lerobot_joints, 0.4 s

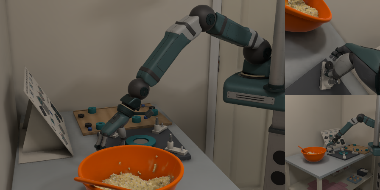R joints -62 58 78 7 0, 372 622 49, 0 1 -100, 47 88 0, 45, tips 15 17 124, 24 77 125, 7 77 125. Torso joints 712. Base. Camera -313 1590 606, 48 -83 -28, -86 -50 0
{"j1.pos": -62.0, "j2.pos": 57.8, "j3.pos": 78.1, "j4.pos": 6.8, "j5.pos": 0.2, "grip.pos": 47, "thumb_x.pos": 14.8, "thumb_y.pos": 16.9, "thumb_z.pos": 124.2, "index_x.pos": 24.3, "index_y.pos": 77.0, "index_z.pos": 125.2, "middle_x.pos": 6.6, "middle_y.pos": 77.2, "middle_z.pos": 125.2, "t1.pos": 712.3, "forward.pos": 0.0, "left.pos": 0.0, "turn_left.pos": 0.0}

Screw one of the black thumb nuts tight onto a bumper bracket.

{"j1.pos": -62.9, "j2.pos": 61.0, "j3.pos": 71.7, "j4.pos": 10.1, "j5.pos": 0.1, "grip.pos": 51, "thumb_x.pos": 14.9, "thumb_y.pos": 15.2, "thumb_z.pos": 124.2, "index_x.pos": 24.3, "index_y.pos": 78.7, "index_z.pos": 125.2, "middle_x.pos": 6.6, "middle_y.pos": 78.7, "middle_z.pos": 125.1, "t1.pos": 712.3, "forward.pos": 0.2, "left.pos": 0.0, "turn_left.pos": 0.0}
